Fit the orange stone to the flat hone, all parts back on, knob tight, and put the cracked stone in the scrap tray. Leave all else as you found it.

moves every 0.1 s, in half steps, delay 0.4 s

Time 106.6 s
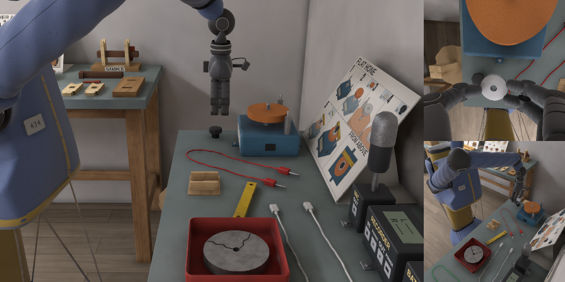C523 R508607560499600500499500400041t500466660i515530660m485528659e466495462

R578484494
R550504497
R522518500
R504516500
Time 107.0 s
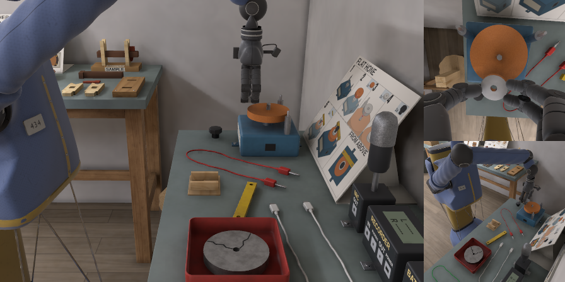C523 R527597558499600500499500400041t500466660i515530660m485528660e464492470

hold
R496498502
hold
hold
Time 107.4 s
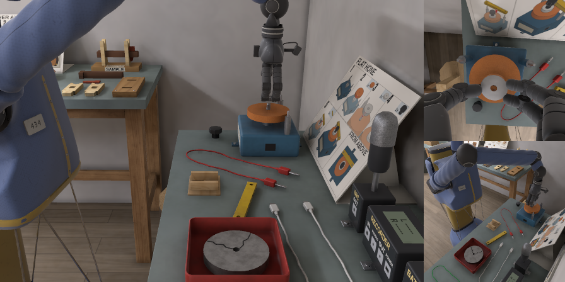C523 R542597556499600500499500400041t500466660i515530660m485528660e466494476

hold
hold
hold
hold
